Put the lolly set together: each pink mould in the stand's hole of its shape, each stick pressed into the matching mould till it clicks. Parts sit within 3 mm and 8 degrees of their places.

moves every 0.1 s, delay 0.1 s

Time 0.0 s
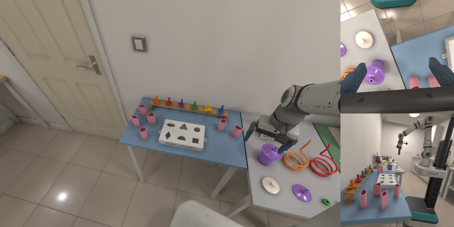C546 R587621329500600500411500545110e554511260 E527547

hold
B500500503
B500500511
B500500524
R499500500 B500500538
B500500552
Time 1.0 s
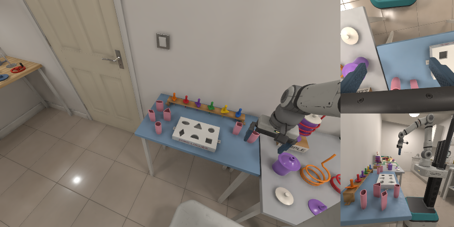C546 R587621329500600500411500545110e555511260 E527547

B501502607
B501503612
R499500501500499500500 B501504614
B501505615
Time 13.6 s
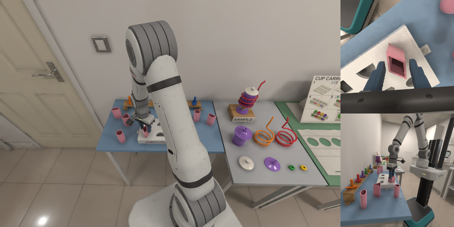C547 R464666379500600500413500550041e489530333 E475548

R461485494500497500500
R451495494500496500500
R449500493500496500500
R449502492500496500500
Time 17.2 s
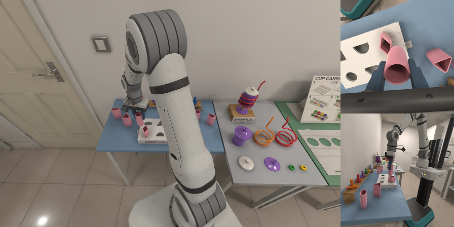C547 R461646385500600500403500523037e494524325 E475548

R552501516500498499500
R552503516
R551508517500499499500
R549514517500498499500
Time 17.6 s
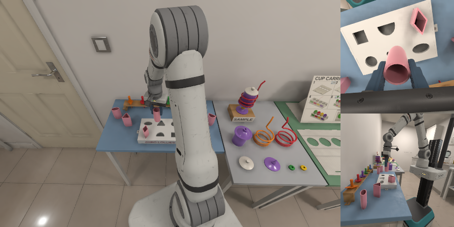C547 R484646392500600500402500521037e504523328 E475548

R544522515
R537529511501498500500
R523529507
R510523503
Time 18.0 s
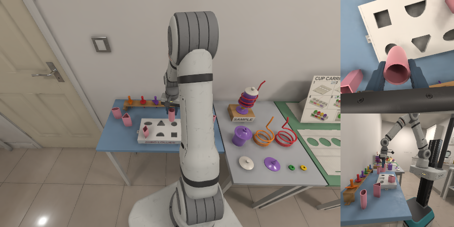C547 R503656398500600500402500518037e511528337 E475548

R502512501
R500504500
hold
hold
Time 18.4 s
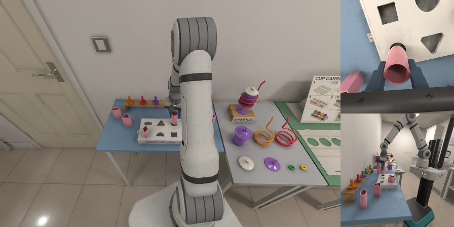C547 R506662399500600501402500518037e512531341 E475548

R499505500
R499511500
R499515501
R499516500
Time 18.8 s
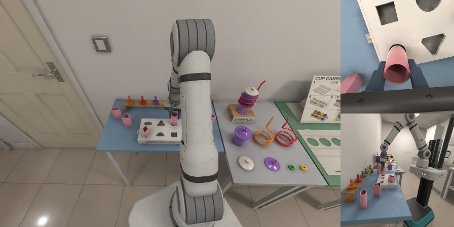C547 R505666399500600500402500518037e512533344 E475548

R500515500
R500514500
R500511500
R500508500
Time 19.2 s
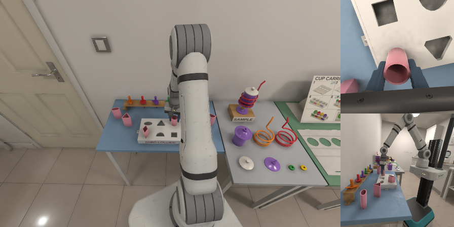C547 R505672399500600500402500518037e511537348 E475548

hold
hold
R500500500500500500513
hold
R500499500
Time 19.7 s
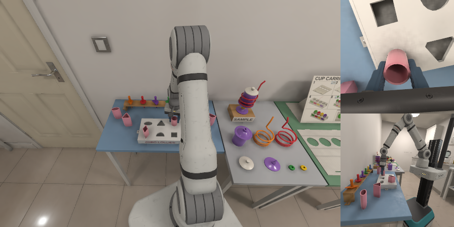C547 R505673399500600500402500518037e511537348 E475548

R500497500
R500490500
R501482500
R503472501
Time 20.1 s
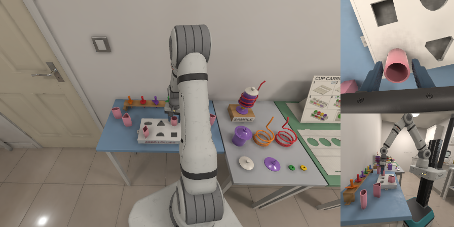C547 R505671399500600500402500518050e511536347 E475548

R508466503500499500506
R524474509500498500500
R540486515500497500500
R548496519499497500500
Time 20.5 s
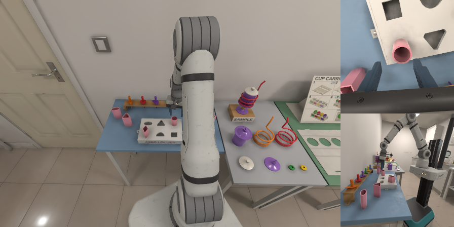C547 R510659401500600501401500516056e515530341 E475548

R550500521500497499500
R550502521500497499500
R547504519500497500500
R536506514
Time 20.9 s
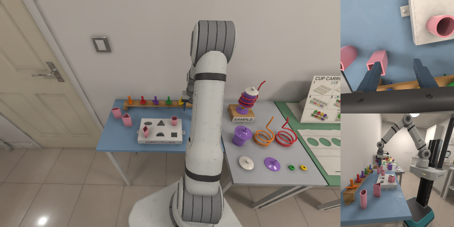C547 R532658410500600500401500511056e525534345 E475548

R523506508500499499500
R511504504
hold
hold
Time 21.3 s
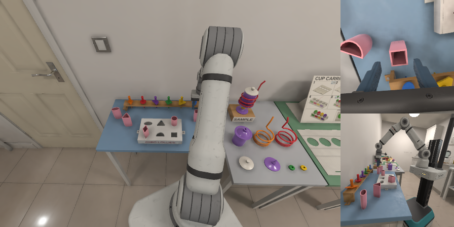C547 R543661414500600500400500509056e531538348 E475548

hold
hold
R498505500500498500500
R496512500500497500500
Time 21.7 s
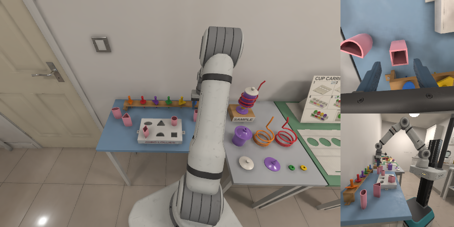C547 R543661414500600500400500509056e531538348 E475548

R497522500500498500500
R499529500500499500500
R500525500
R500516500500500500468
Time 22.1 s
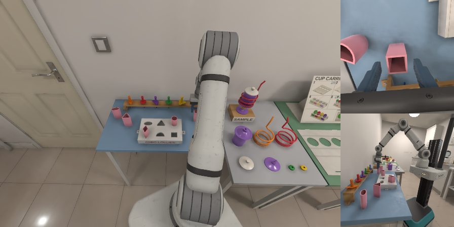C547 R542669414500600500400500506056e531542353 E475548

R500508499
R500504500
R500502500
hold
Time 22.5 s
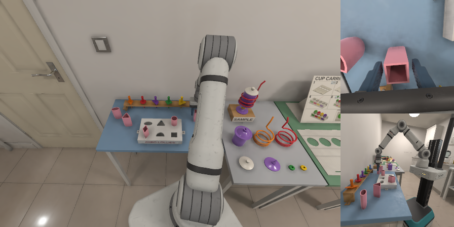C547 R542674414500600500400500506042e532545355 E475548

hold
hold
R500490500
R497480497500499500500
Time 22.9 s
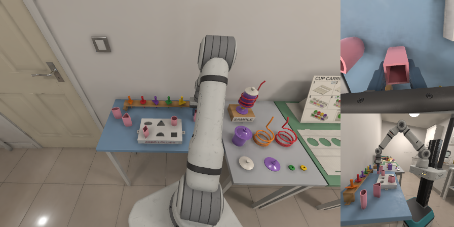C547 R542674414500600500400500506033e531544355 E475548

R486473487
R475472475500499500500
R466480467500499500500
R462491463
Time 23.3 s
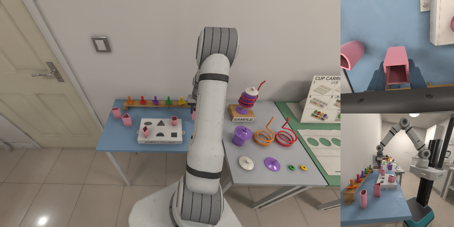C547 R536664409500600500400500505033e528537347 E475548

R460497462500499500500
R459499461
R460500460499498501500
R462500463
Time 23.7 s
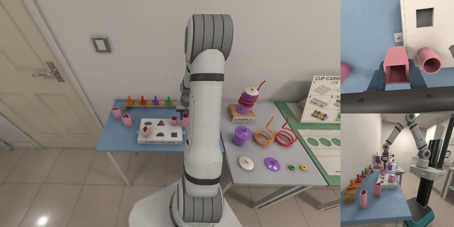C547 R516662390501600501400501503033e516527336 E475548

R470499471
R480499480
R490500491
hold
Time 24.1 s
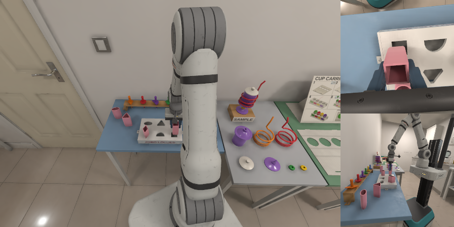C547 R505662379500600500400500502033e512524331 E475548

R500500500
hold
R500500500
R500505501500499500500
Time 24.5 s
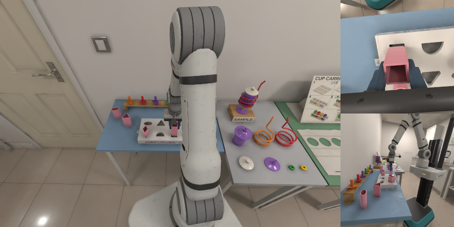C547 R505662378500600500400500502033e512524331 E475548

R500511500
R500515500
R500516500
R500515500
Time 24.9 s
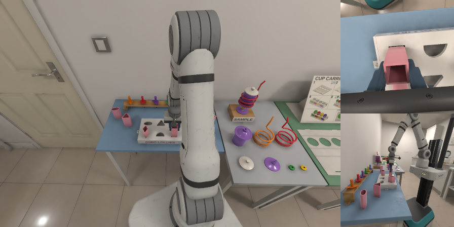C547 R505668379500600500400500501033e511527336 E475548

R500513500
R500511500
R500508500
hold
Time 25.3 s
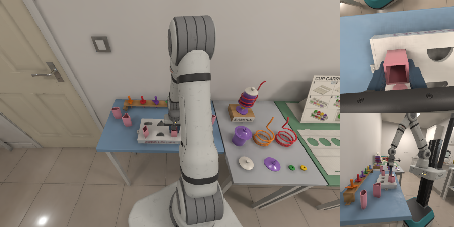C547 R505673379500600500400500501033e510530340 E475548

hold
R500500500500500500513
R500499500
hold
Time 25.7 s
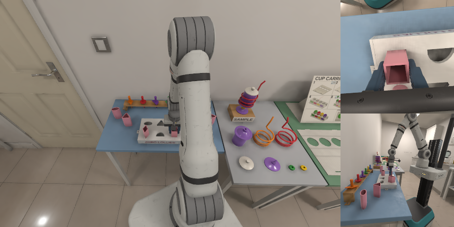C547 R505673379500600500400500501041e510530340 E475548

R500497500
R500491500
R500483500
R503475501500498500500
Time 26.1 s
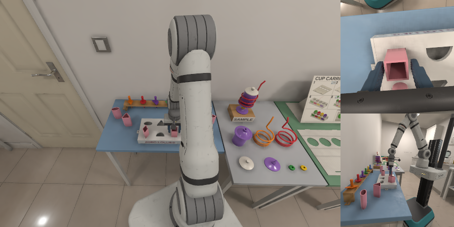C547 R505670379500600500400500501046e510529339 E475548

R508472503500495500505
R523480510500488500500
R538489517500481500500
R546495522500478500500
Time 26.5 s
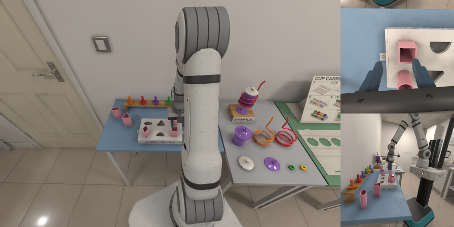C547 R512661382500600500401500488051e514524332 E475548

R549497523500476499500
R550499522500475499500
R550499523500475499500
R549500522500475499500
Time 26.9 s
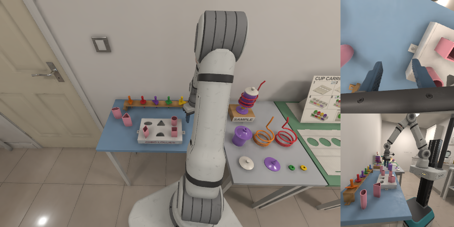C547 R533659392500600500412500453051e525527335 E475548

R549500522500475500500
R549501522500476500500
R547502521501477499500
R535503517501482499500
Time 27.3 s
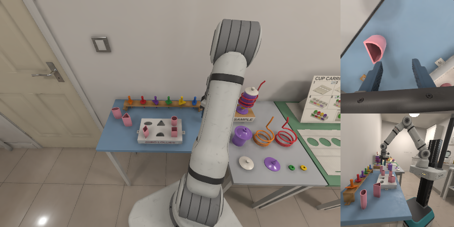C547 R554660401499600500435499424051e535532341 E475548

R523503511500488499500
R511503505500494499500
R503501501
hold
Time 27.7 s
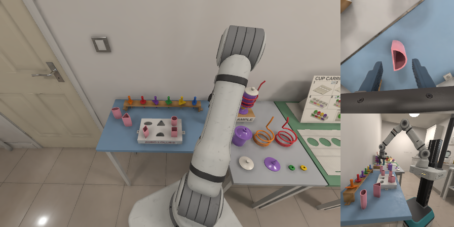C547 R563661405500600500447500415051e541536344 E475548

hold
R497505499
R495512498500499500500
R496522498
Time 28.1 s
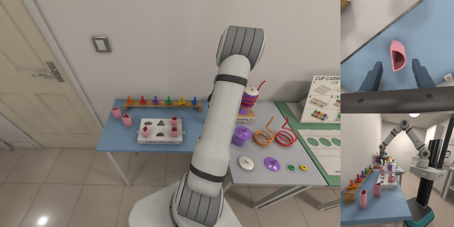C547 R562663405500600500448500415051e541537345 E475548

R498528499
R499525499
R499516500500500500468
R500509500
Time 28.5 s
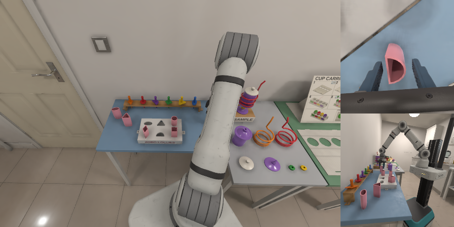C547 R561673405500600500448500415050e543542350 E475548

R500504500
R500502499
hold
R500500500
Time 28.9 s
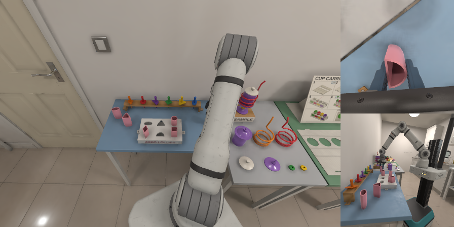C547 R561674405500600500448500415029e543543351 E475548

hold
hold
hold
R500491500500503500500
R500479500501507500500
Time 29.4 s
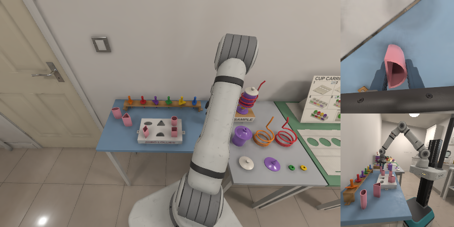C547 R561674405500600500448500415028e543543351 E475548

R498466499501516500500
R495457498500526500500
R490454497499531500500
R484455495500532501500
